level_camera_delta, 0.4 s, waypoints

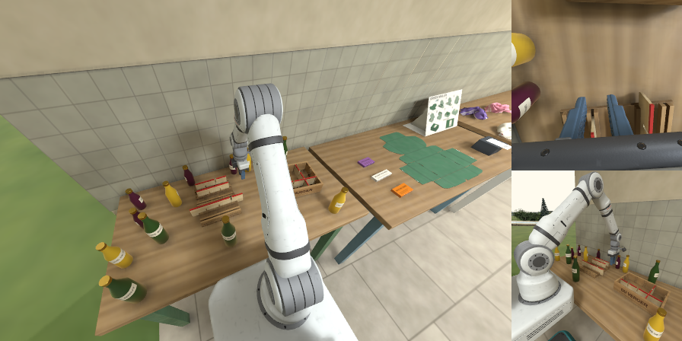R -73 659 624, 0 100 0, 37 0 -93, 26. Base. Camera 769, 0 71 71, 100 0 0

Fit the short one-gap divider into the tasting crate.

R340508500500498500500
